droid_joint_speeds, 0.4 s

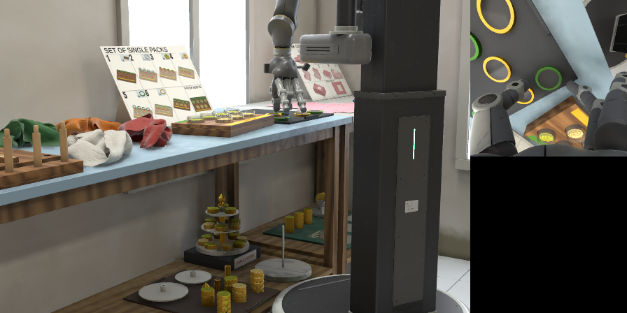R joints 2 34 11 134 -36 15 -134, 439 50 52, 4 -1 -100, -98 19 -4, 70, tips 0 -48 175, 30 122 159, 0 46 177, -30 125 157. Torso joints 794. Base. Camera -1518 1248 277, 87 -45 -17, -46 -89 -1

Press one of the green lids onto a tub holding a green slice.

[-0.09, 0.10, -0.10, -0.03, -0.02, -0.10, 0.09, 0.60, 0.000, 0.014, -0.018, 0.000, 0.000, 0.000, 0.000, -0.012, -0.018, 0.000, 0.000, 0.000, 0.000, 0.000, 0.000, 0.000]
